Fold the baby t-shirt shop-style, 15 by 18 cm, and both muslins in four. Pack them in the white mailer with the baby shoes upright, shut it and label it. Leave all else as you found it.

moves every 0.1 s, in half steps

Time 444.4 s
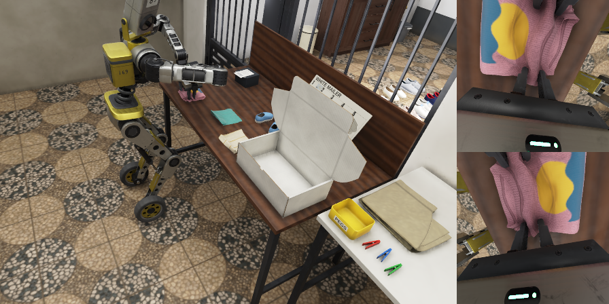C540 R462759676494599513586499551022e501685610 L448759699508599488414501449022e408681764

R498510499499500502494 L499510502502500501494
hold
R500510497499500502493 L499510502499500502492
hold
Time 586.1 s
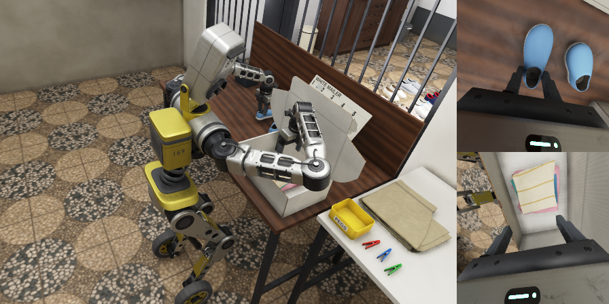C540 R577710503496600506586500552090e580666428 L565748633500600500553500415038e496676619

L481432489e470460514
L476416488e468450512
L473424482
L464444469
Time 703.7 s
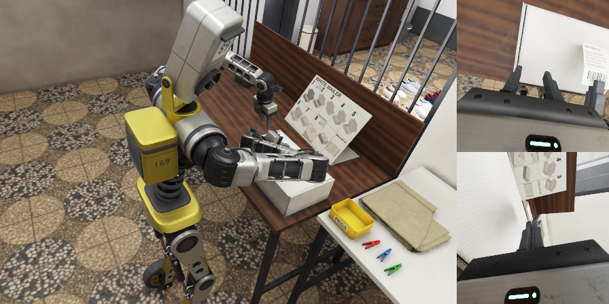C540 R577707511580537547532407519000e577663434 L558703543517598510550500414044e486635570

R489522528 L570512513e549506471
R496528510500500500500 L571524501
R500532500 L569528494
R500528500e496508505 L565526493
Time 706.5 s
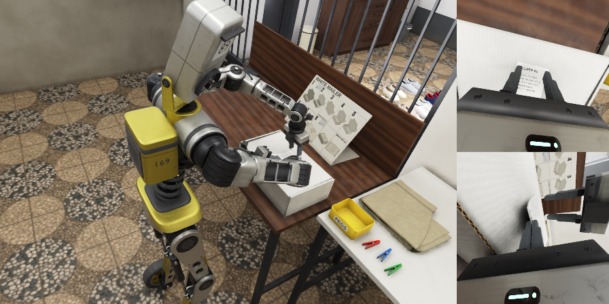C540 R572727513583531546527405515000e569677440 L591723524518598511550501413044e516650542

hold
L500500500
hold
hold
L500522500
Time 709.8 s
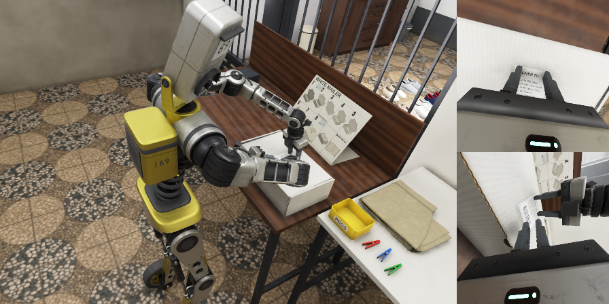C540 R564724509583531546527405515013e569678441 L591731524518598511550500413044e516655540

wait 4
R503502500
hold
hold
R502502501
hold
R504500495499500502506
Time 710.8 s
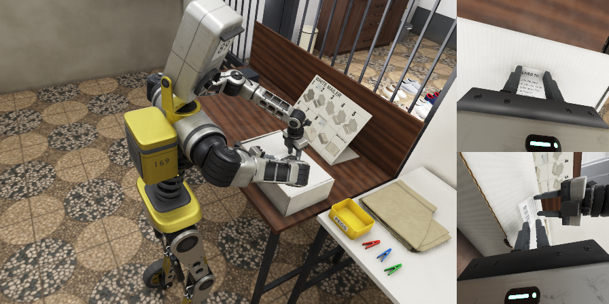C540 R564724508583531546527405515014e569678441 L591731524518598511550500413044e516655540

R518492468497500503500
R532486438496498507505
R537484424496498507500e541462425
R538482422496498507506e537454424
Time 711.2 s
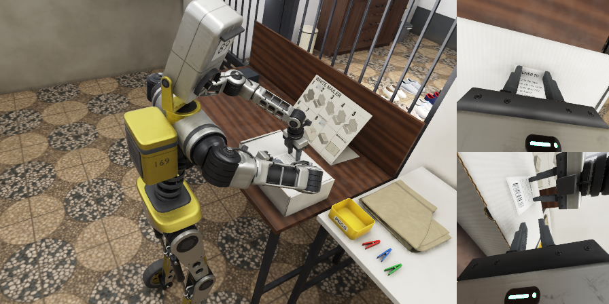C540 R570721495581536546531407518030e575673429 L591731524518598511550500413044e516655540

R537482424495500509500
R536484425494500510505
R529478433490500518500
R521474442486500525505e511436417
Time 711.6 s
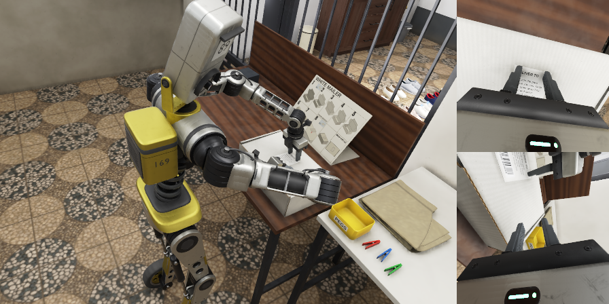C540 R577716479576548544541412524040e581663410 L591731524518598511550500413044e516655541

R517472446484500528500
R516470445482500530505
R516470445484500528500
R515470446484500528505
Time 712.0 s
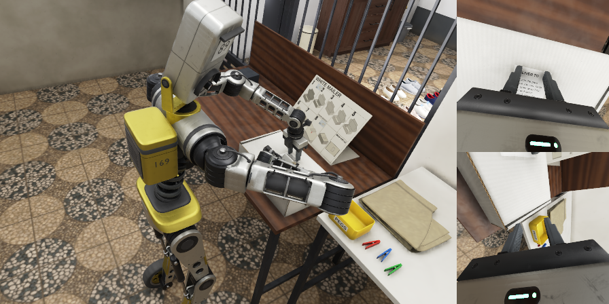C540 R580710469565566538557424533045e579649391 L591731524518598511550500413044e516655541

R513470445482500530500
R514470444482502530505
R514470444482502530500
R514468444482500530505
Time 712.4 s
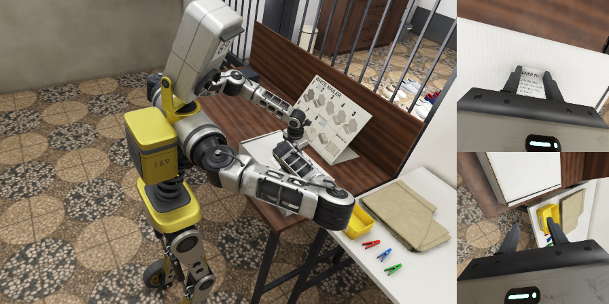C540 R583702455547584527573446542060e572640373 L591731524518598511550500413044e516655541

R512468444482500530500
R510472448484500528500
R506482468490500518500
hold
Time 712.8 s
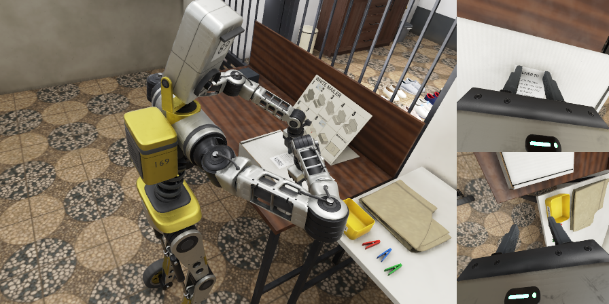C540 R585697446533592519580462546060e565638364 L591731524518598511550500413044e516655541

R500502500499500502500
hold
hold
L497502500
L491494495499498502500
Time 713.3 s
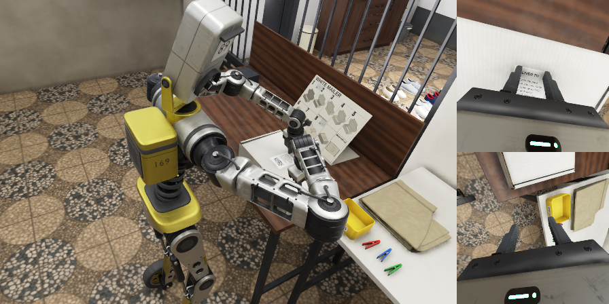C540 R585697446532593519580463546060e565638364 L591731524518598511550500413044e516655541

L473492485496500507500
L460494479494500510500e497486513
R500500500 L472504484495500509500
L490510494
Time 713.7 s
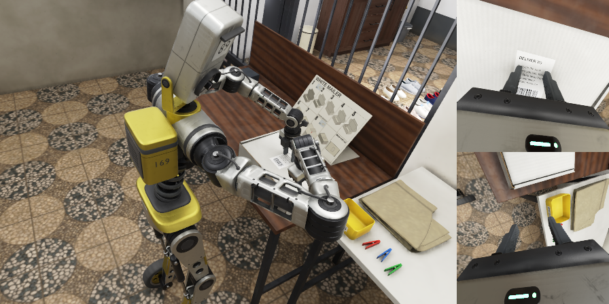C540 R585697446532593519580463546060e565638364 L585730520513599507550500413044e515653543

L497512497
L497510500
L497508500
hold
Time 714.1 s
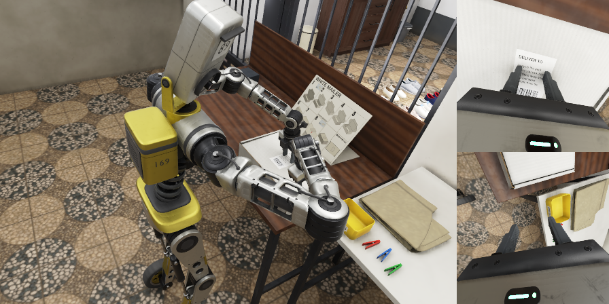C540 R585697446532593519580463546060e566638364 L584731520513599507550500413044e515654543

hold
L496500499
L488492495499500502500
L475492486496500507500
L463496479492500512500
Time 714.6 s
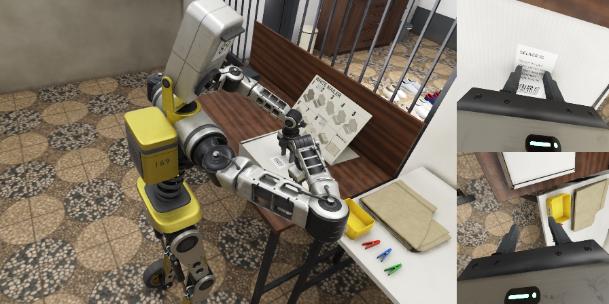C540 R585697446532593519580463546060e566638364 L581730518510599506550500413044e514653545

L472504484495500509500
L490510494
L497512497
L498510499
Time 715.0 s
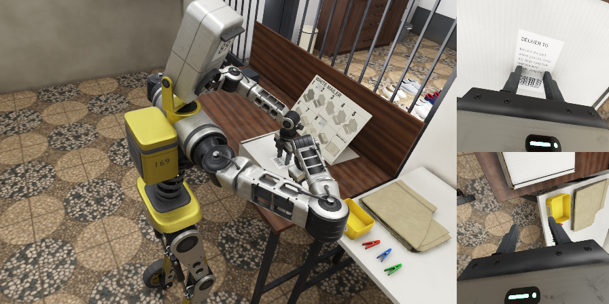C540 R585697446532593519580463546060e565638364 L578732516506600504550500413044e513654545

hold
hold
hold
L496498499
L491492495499500502500
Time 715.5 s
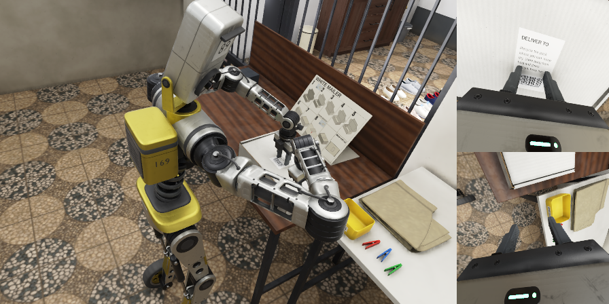C540 R585697446532593519580463546060e566638364 L577731516506600504550500413044e513654546

L475490486497500503500
L461496477498500506500
L472504484e493492508
L490508494499500502500
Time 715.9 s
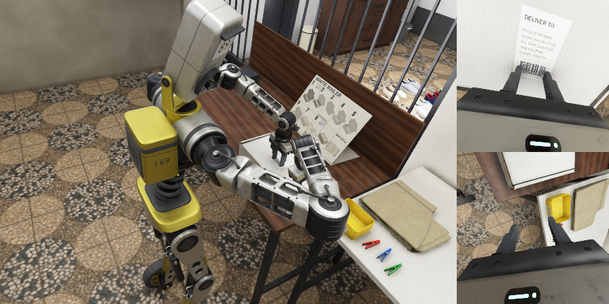C540 R585697446532593519580463546060e566638364 L571731513504600502550500413044e512652548

L497512497499500502500
L497512500
L498506499
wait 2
L498492499
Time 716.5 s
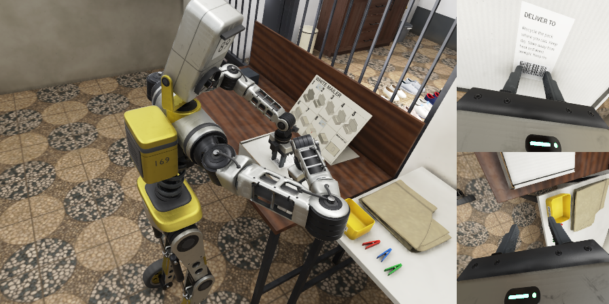C540 R585697446532593519580463546060e566638364 L571732512503600502550500413044e512653548

L498480499
L502470501
L500466503500500500505
L495458506
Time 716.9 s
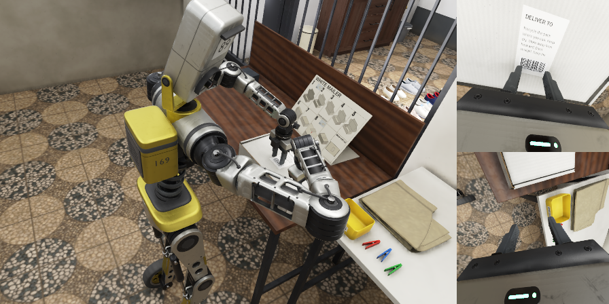C540 R585697446532593519580463546060e566638364 L571726512503600502550500413044e511650549

L490452512499500502511
L487446515497500503500
L485448514499500504505
L488448514499500504500e484466515
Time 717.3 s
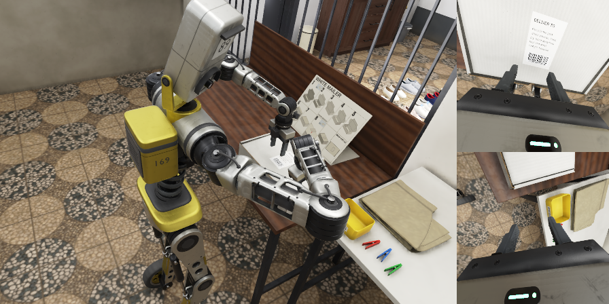C540 R585697446532593519580463546060e566638364 L569716515502600501550500413060e508644553

L488452514
L492470509
hold
L500500500
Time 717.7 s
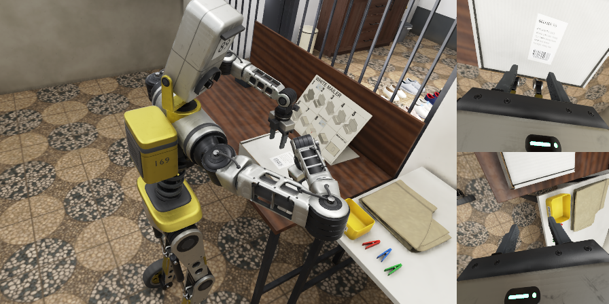C540 R585697446532593519580463546060e566638364 L566708517500600500550500413060e506640555

hold
L495498503500500500503
L467492514501500498500
L437484527502500494503
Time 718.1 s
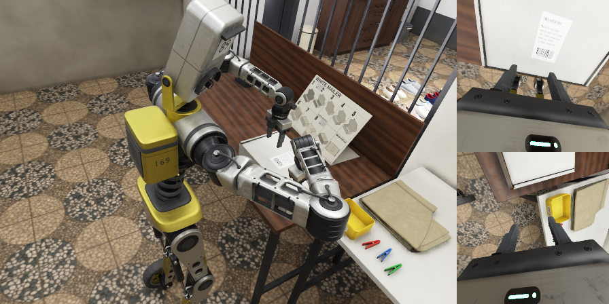C540 R585697446532593519580463546060e566638364 L564708518501600501550500413063e504639557

L422480533504500493500
L419480533502498494500
L422480533504498495500e428476546
L422480533504500495504e424478542
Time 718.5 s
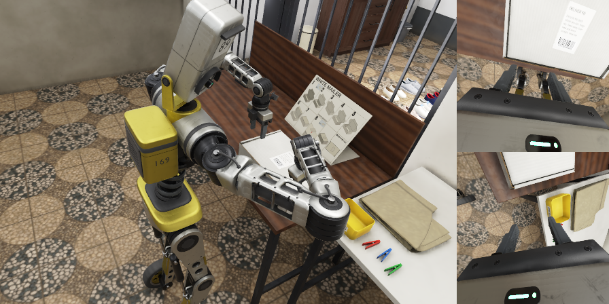C540 R585697446532593519580463546060e566638364 L544703526507600504550500414068e489634569

L422480533504500495500e423484537
L420480531504500495500
L422480533502500494500
L426482531504500495500
